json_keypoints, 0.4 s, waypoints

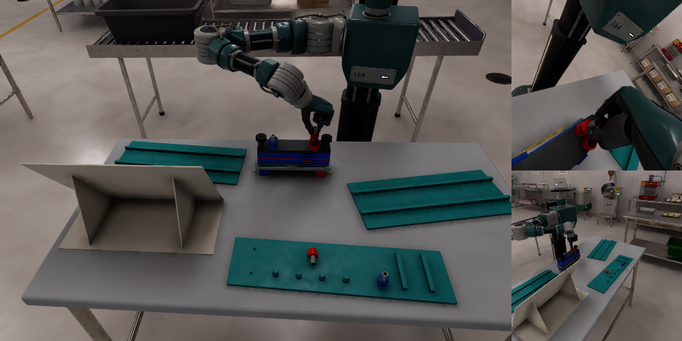R 313 -122 153, -1 5 -100, -70 71 4, 0, tips 17 37 124, 16 59 125, 7 45 63, -10 43 56, -22 42 51. Base. Camera 1182 -19 751, -71 -24 -66, -29 96 -4
{"arm": {"points": [313.5, -128.2, 272.8, 319.8, -129.6, 152.5, 305.6, -115.2, 153.3], "thumb": [17.0, 36.5, 124.2], "index": [15.7, 58.8, 125.2], "middle": [6.9, 44.5, 62.6], "ring": [-10.0, 43.1, 55.9], "little": [-21.7, 41.5, 51.0]}, "base": [0.0, 0.0, 0.000]}

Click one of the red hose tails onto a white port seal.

{"arm": {"points": [314.3, -127.0, 267.3, 319.7, -129.5, 147.1, 305.4, -114.9, 147.9], "thumb": [17.0, 60.5, 114.2], "index": [20.5, 34.4, 113.9], "middle": [6.9, 44.6, 63.0], "ring": [-10.4, 42.7, 55.9], "little": [-21.3, 41.3, 51.2]}}
